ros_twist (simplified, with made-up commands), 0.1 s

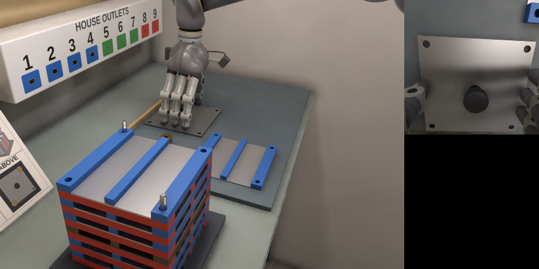R 771 -153 45, -1 3 -100, -24 97 3, 127, tips 0 -71 179, 30 84 178, 0 79 179, -30 79 180. Base. Camera 270 530 462, 47 -72 -51, -82 -57 4

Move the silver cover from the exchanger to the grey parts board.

twist: {linear: {x: 0.000, y: 0.000, z: 0.000}, angular: {x: 0.00, y: 0.00, z: 0.00}}
gripper: {position: 0.152}
thumb: {thumb_x: 0.000, thumb_y: 0.018, thumb_z: 0.012}
index: {index_x: 0.000, index_y: 0.000, index_z: 0.000}
middle: {middle_x: 0.000, middle_y: 0.000, middle_z: 0.000}
ring: {ring_x: 0.000, ring_y: 0.016, ring_z: -0.014}
cmd_vel: {linear: {x: 0.000, y: 0.000}, angular: {z: 0.00}}
